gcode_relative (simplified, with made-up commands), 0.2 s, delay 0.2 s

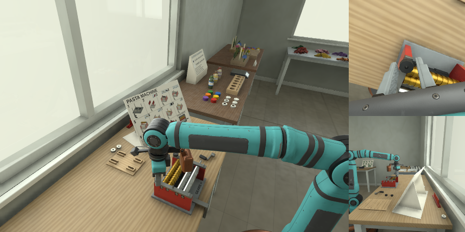R 616 100 112, 0 -1 -100, 56 -83 0, 34. Base. Camera 358 576 740, 34 -78 -53, -90 -43 6

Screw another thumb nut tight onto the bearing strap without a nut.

G91 G1 X0.3 Y-0.6 Z-0.3 A0.1 B0.1 C22.6 S33.8
